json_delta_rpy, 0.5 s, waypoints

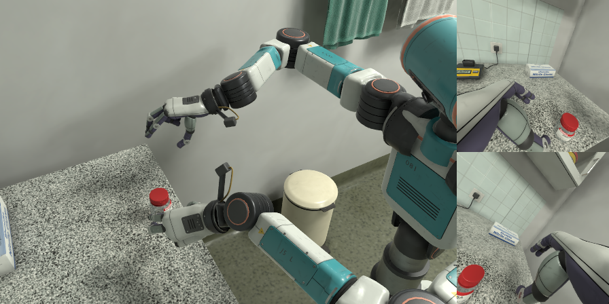R 521 -419 1087, 48 -14 -86, 80 -34 50, 70, tips 15 5 122, 24 90 122, 6 91 123, -9 31 78, -18 32 70. L 585 -219 1035, -3 -75 -67, -100 3 0, 75, tips 15 -3 122, 24 -93 122, 6 -93 122, -8 -32 78, -18 -32 70. Camera 741 352 1717, -35 -67 -65, -89 46 -1

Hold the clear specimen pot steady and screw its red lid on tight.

{"right": {"position": {"x": -1.2, "y": -0.6, "z": 0.8}, "thumb": {"thumb_x": 0.1, "thumb_y": 0.1, "thumb_z": 0.0}, "index": {"index_x": 0.1, "index_y": 0.1, "index_z": 0.0}, "middle": {"middle_x": -0.1, "middle_y": 0.2, "middle_z": -0.1}, "ring": {"ring_x": 0.0, "ring_y": -0.2, "ring_z": -0.6}, "little": {"little_x": 0.3, "little_y": 0.3, "little_z": 0.7}}, "left": {"position": {"x": -2.0, "y": -0.1, "z": 0.6}, "rotation": {"roll": 0.0, "pitch": -0.1, "yaw": 0.0}, "thumb": {"thumb_x": 0.0, "thumb_y": 0.2, "thumb_z": 0.0}, "index": {"index_x": 0.5, "index_y": -0.4, "index_z": 0.1}, "ring": {"ring_x": 0.0, "ring_y": 0.1, "ring_z": -0.5}, "little": {"little_x": 0.3, "little_y": -0.5, "little_z": 0.8}}}
